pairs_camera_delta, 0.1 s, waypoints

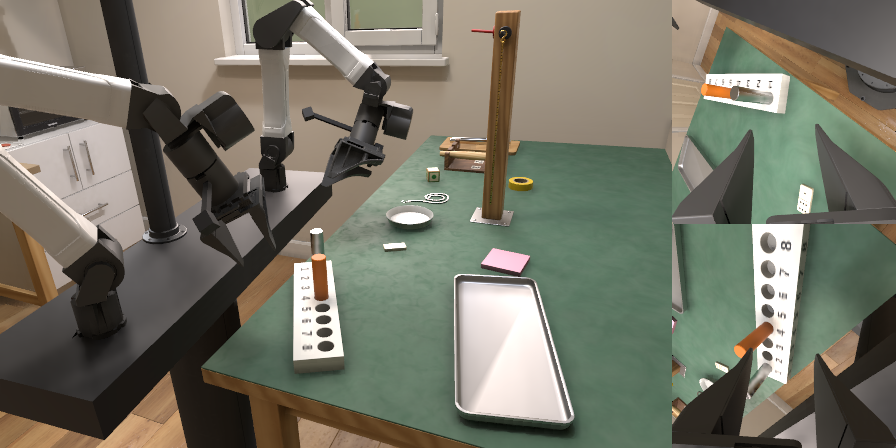R -124 42 792, 46 70 55, -88 44 17, 55. L -16 -99 1103, -29 91 -31, -25 24 94, 55. Camera 1300, -5 -91 -41

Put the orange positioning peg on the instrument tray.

R: position x=+7 y=+6 z=+11 rotation rx=+4.8 ry=+4.9 rz=+4.1 | L: position x=-7 y=+4 z=-1 rotation rx=+1.2 ry=+8.0 rz=-2.0
